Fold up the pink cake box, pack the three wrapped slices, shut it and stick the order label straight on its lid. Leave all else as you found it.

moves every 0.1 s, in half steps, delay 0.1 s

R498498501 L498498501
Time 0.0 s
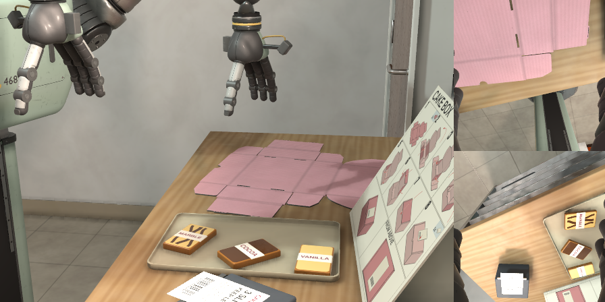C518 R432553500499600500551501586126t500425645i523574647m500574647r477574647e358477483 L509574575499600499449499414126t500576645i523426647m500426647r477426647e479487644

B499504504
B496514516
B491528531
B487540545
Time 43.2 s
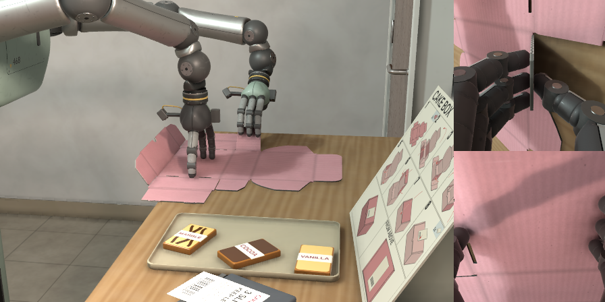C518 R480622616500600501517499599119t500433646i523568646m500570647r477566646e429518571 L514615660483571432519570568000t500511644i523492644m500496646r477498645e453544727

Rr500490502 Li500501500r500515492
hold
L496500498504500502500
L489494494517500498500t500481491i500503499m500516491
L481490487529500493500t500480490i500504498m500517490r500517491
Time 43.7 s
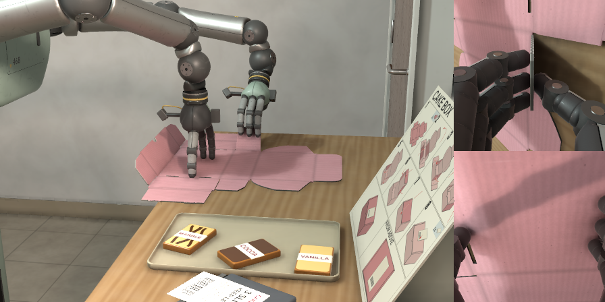C518 R480622616500600501517499599119t500433646i523568646m500570647r477566646e429518570 L514615660483572432519570569000t500511644i523492644m500496646r477498645e453544726

Rt500514502i500491502m500493502r500491502 L474488485536502493500
Ri500492502r500492502 L471488485539502493500
Rt500513502 L470490484539502493500e505456472
Rt500512502m500494502 L470492484537500494500e503448458
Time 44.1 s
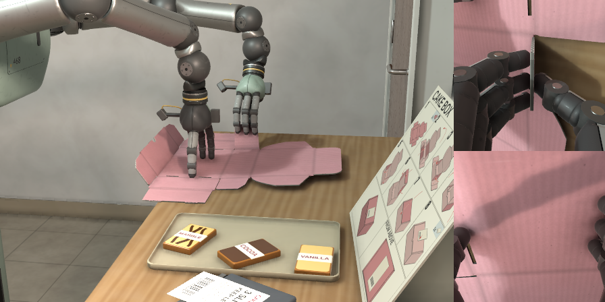C518 R480622616500600501515499599119t500433646i523568646m500570647r477566646e429518570 L511613658488586451524550583000t500511644i523493644m500496646r477498645e453537726

Rt500511502i500493502r500493502 L468494485539498496500i500502499m500516491e502446451
Rt500510502 L466494485540498494500e501452443
Rt500509502i500494502m500495502 L461498486537492494500e500454439
R499524496r500494502 L460502487533488495500e495454446
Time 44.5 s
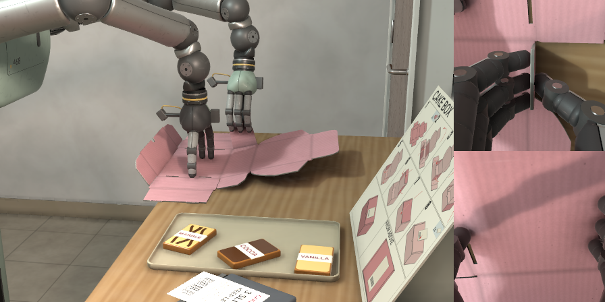C518 R480622616500600501515499599118t500434645i523568646m500570647r477566646e429518570 L506610655495597476526524593000t500511644i523492644m500496645r477499644e453526718

Rt500508502 L455510494521486497500t500479489i500503499r500514493e496474477
L453518498504484499500
Rt500509502i500493502r500493502 L451530505486484502500
Rt500510502i500492502m500493502r500492502 L451540508474482504500
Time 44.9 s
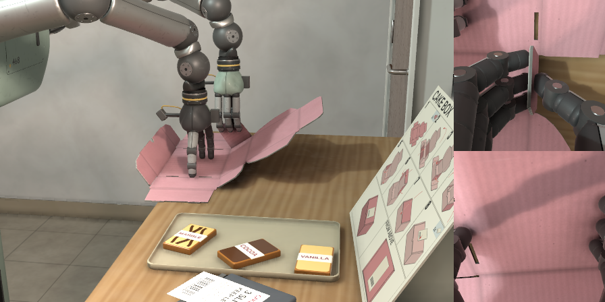C518 R480622616500600501514499599118t500435646i523569646m500570647r477567646e429518571 L499609652502599490518510598000t500511644i523492644m500496645r477499644e452519715

L454548505474478507500t500477487i500508496m500513494r500511495
L462552502478478508500
L477542501485486507500t500480490i500511495m500516494r500513494
Lt500483491i500514493m500518492r500514493
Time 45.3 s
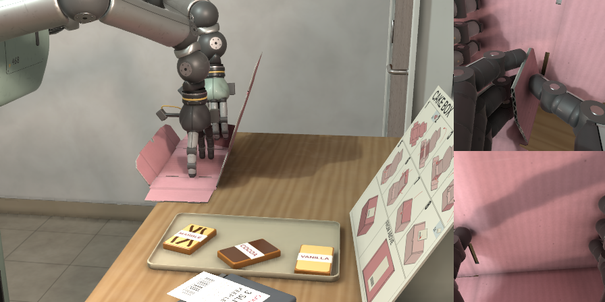C518 R480622616500600501515499599118t500434646i523569646m500570647r477567646e429518571 L490615652504596473504527596000t500506641i523488646m500493646r477497646e451527732

hold
L499514498501500504500t500485493i500515493m500519491r500515493
hold
hold
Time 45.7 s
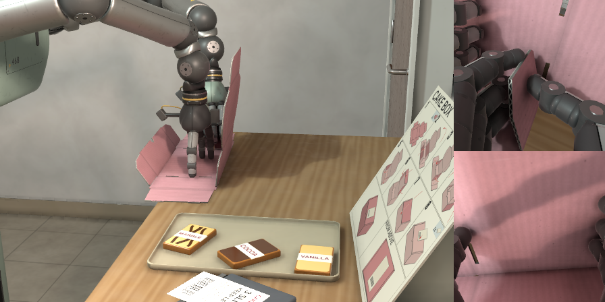C518 R480622616500600501515499599118t500434646i523569646m500570647r477567646e429518571 L490616652504595470501530595000t500506641i523487647m500492647r477497646e450529735

L495526497t500486494i500514493r500514493
Rt500509502i500493502m500494502 L493538492504500505500t500490496i500513494m500517492r500512494
L492542491507500505500t500492497i500512494m500515493r500510495
L495540491509500508500t500491496i500509496m500512495r500507497
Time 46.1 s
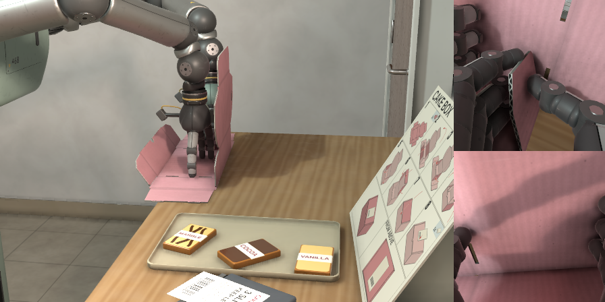C518 R480622616500600501515499599118t500434646i523569646m500570647r477567646e429519571 L489618651503596471501529596000t500506641i523486647m500492647r477498645e451530734

L498540491516502515500t500492498i500507497m500511496r500506498
L501530492521502521500m500510496
L502520490525502523500t500492498i500505498r500505498
L502522493525500523500
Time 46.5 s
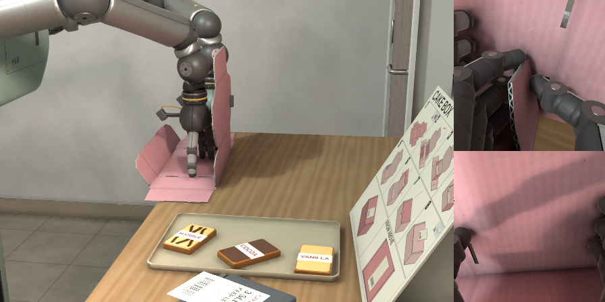C518 R480622616500600501515499599118t500434646i523568646m500570647r477567646e429519571 L488621651495598480499520598000t500508641i523487646m500493647r477499645e453529723

L500522497517500514500t500492497m500509496
Lr500502500
Lm500509497
L497522503502500506500i500504499
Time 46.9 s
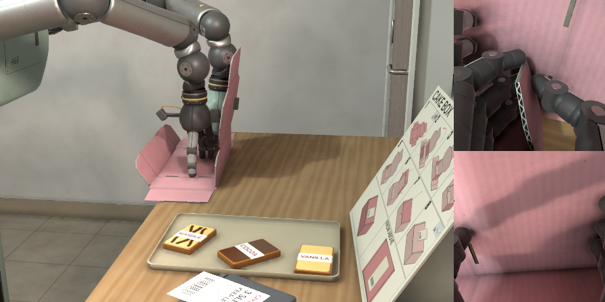C518 R480622616500600501515499599118t500434646i523568646m500570647r477567646e429519571 L489621650487599491498509600000t500509642i523488645m500493647r477501643e454528711

hold
Lt500492497
R498520494t500508502i500494502r500493502
R494498478t500507502m500495502r500494502
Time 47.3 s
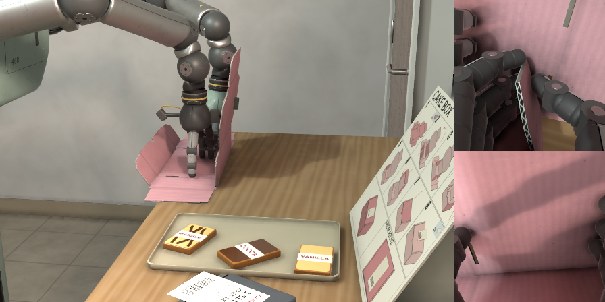C518 R480622616500600501515499599118t500434646i523569646m500570647r477567646e429519571 L489621650487599491498509600000t500509642i523488646m500493647r477501643e454528711

R490476455493504501500t500506501i500495501m500495501r500494501e487472482
R484474424494502500500t500499500i500498501m500498501r500498501
R480482404497498497500t500493499i500503500m500501499r500504500
R479494394500496497500t500489498i500505499m500503498r500507499
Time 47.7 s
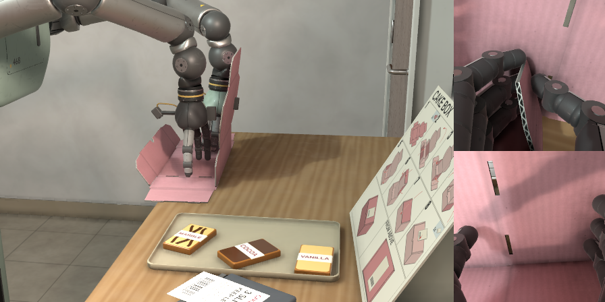C518 R477618605501600498515502599109t500439647i523564648m500566648r477562648e426514565 L489621650487599491498509600000t500509642i523488646m500493647r477501643e454528711

R481498392500496497500t500492498i500503499e459492422
R482500397502496499500t500493498i500504499m500504499r500505499e457494429
R486500398503496497500t500498499i500501500m500501500r500501500e455504430
R506502400505498496500t500496500i500504500m500503500r500504500e461524433
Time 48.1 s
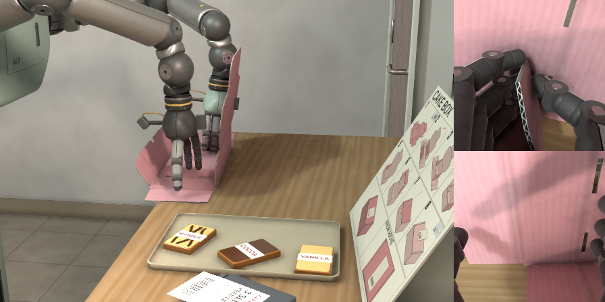C518 R473617581503600500512500599122t500430645i523569647m500570646r477569647e417512547 L489621650487599491498509600000t500509643i523488646m500493647r477501643e454528711

R528508404506500495500t500499500i500501500m500500501r500501500e472538447
R547512414507500496500t500496500i500503500m500503500r500503500
R562512431507500496500t500496500i500503500m500503500r500503500
R581508456505500496500
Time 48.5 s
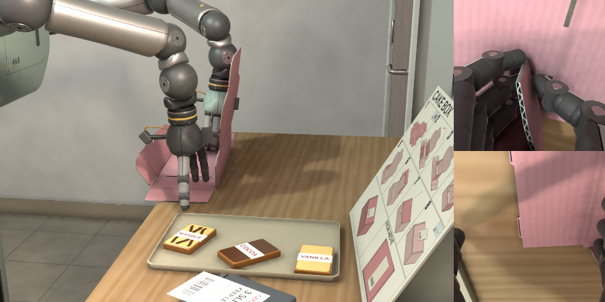C518 R480619561506600505511494599126t500427645i523572647m500572647r477572647e410518535 L489621649487599491497509600000t500509643i523488646m500494647r477501643e454528711

R594506480
R579502508494500500500t500494498e560528575
R549498532492500499500t500494497e545520564
R509494540492500499500t500497498
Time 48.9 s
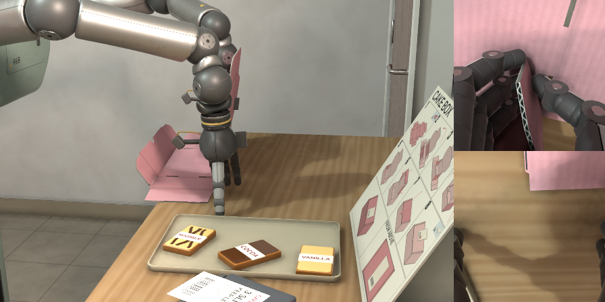C518 R497620559507600504511495599126t500425646i523575647m500574646r477574647e420523546 L489621649487599491498509600000t500509643i523488646m500494647r477501643e454528711

R478494538492500499500t500500499
R457496530493500498500
R446498526496500495500
R443498526498500491500
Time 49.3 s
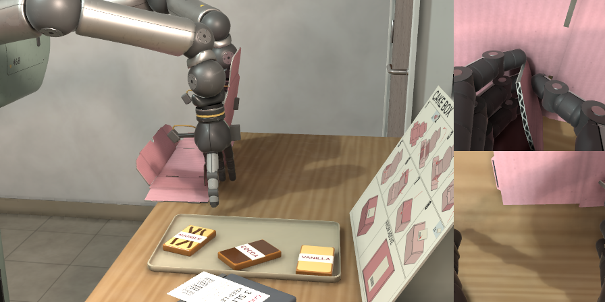C518 R492619566508600499511500599126t500424644i523574647m500574646r477574647e420522547 L489621649487599491498509600000t500510643i523488646m500494647r477501643e454528711

R444498530499500490500
R452498536499500490500
R457498542498500489500
R463496548499500487500e488492489
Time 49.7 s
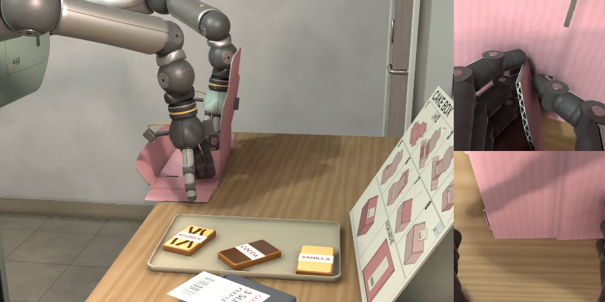C518 R480618573516599498512500599126t500424644i523573647m500574646r477574647e413520537 L489621649487599491498509600000t500510643i523488646m500494647r477501643e454528711

R472496553499498487500
R485498556499498490500
R496498559499500493500t500500501
R512500556
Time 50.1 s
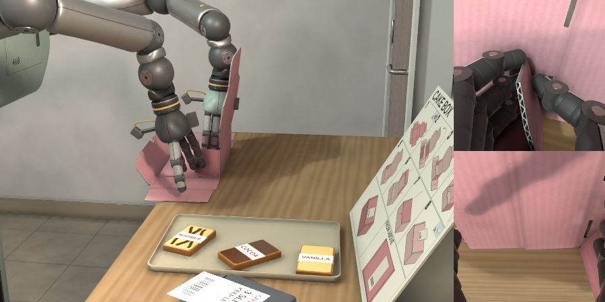C518 R475617584525597497512500599126t500424644i523574647m500574647r477572648e412519536 L489621649487599491498509600000t500510643i523488646m500494647r477501643e454528711

R525502550r500503499
R532504531r500503498
R532504509r500503498
R521502503
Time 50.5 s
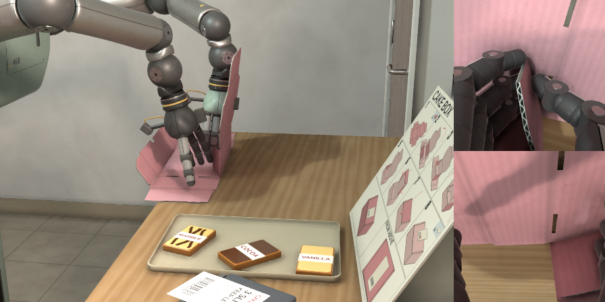C518 R481618593525597497512500599126t500424645i523574647m500574647r477574647e418520544 L489621649487599491498509600000t500510643i523488646m500494647r477501643e454528711

Rr500502499
hold
R494500500r500501500
R470500499501500507500e495494494
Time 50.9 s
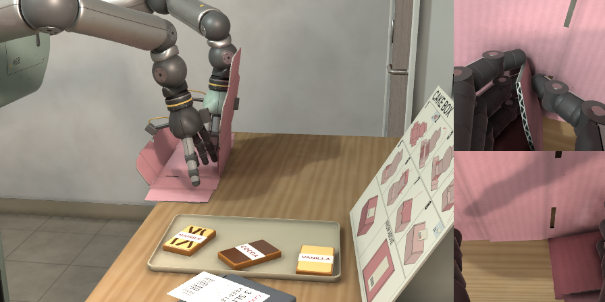C518 R482618593526597497512500599126t500424645i523574647m500574647r477575646e419520545 L489621649487599491498509600000t500510643i523488646m500494647r477501643e454528711

R442498500501500513500e489484491
R429498501502500514500e484482485
R431500491503500516500r500499501e481486482
R450500458501500513500
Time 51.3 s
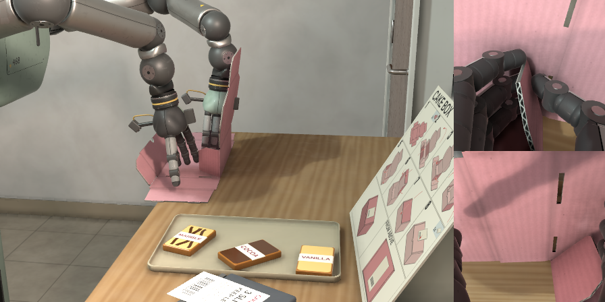C518 R470618593517598498511500599126t500424645i523574647m500574647r477576646e416517543 L489621649487599491498509600000t500510643i523488646m500494647r477501643e454528711

R471500424501500510500
R478500405502500509500
R483500401501500507500
R481500399501500507500e452504454
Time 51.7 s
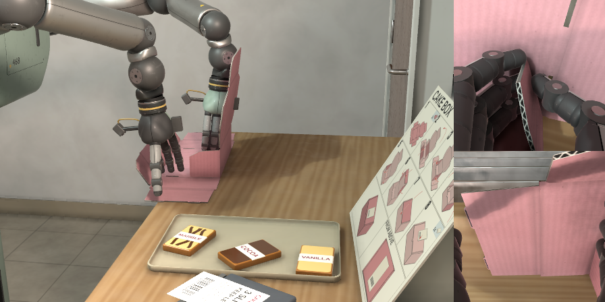C518 R463618577511599499511500599126t500424645i523574647m500574647r477575647e408517533 L489621649487599491498509600000t500510643i523488646m500494647r477501643e454528711

R484500408500500506500e457502463
R491498444e474500480
R497500481
R500500500498500501500
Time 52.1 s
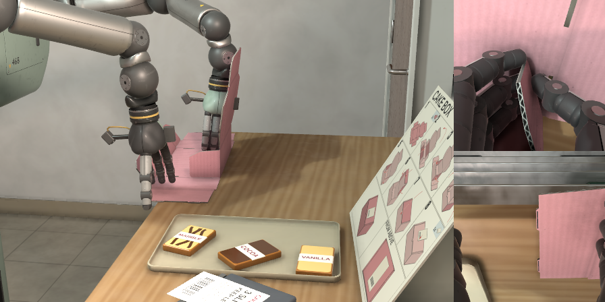C518 R460618561508600500511500599126t500424645i523574647m500574647r477574647e398518524 L489621649487599491497509600000t500510643i523488646m500494647r477501643e454528711

hold
R494500502
R454504505
R410506509
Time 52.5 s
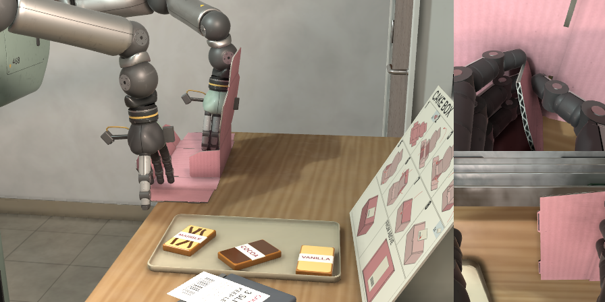C518 R458618561507600499511500599126t500424645i523574647m500574647r477574647e398518524 L489621649487599491498509600000t500510643i523488646m500494647r477501643e454528711

R391506512
R400506516e450508470
R442504534e490498495
R487502549e530492519
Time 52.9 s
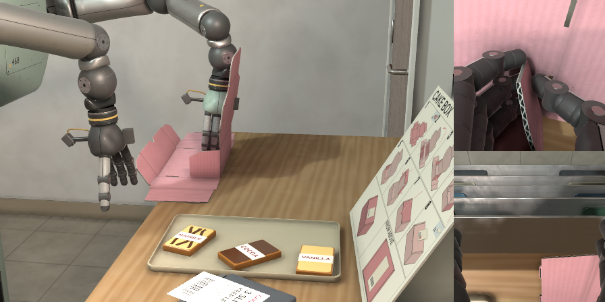C518 R436619564508600499511500599126t500424645i523574647m500574647r477574647e386520516 L489621649487599491497509600000t500510643i523488646m500494647r477501643e454528711

R529500539e546492529
R551500519e542494527
R559500507e536494527
R563498506 Le501508486
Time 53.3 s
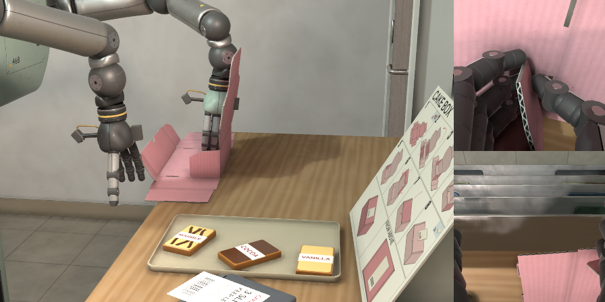C518 R443619571507600499511500599126t500424645i523574647m500574647r477574647e393518521 L489621649487599491498509600000t500510643i523488646m500494647r477501643e454528711

R565496510
R564496516
R561496521
R559494525r500500499
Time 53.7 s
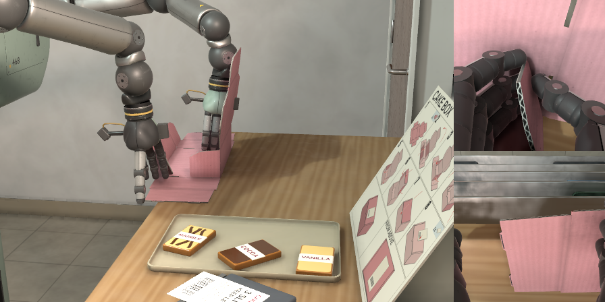C518 R457619573507600499511500599126t500424645i523574647m500574647r477574647e402517527 L489621649487599491498509600000t500510643i523488646m500494647r477501643e454527711

R551494535
R547494544
R535494552
R520496557
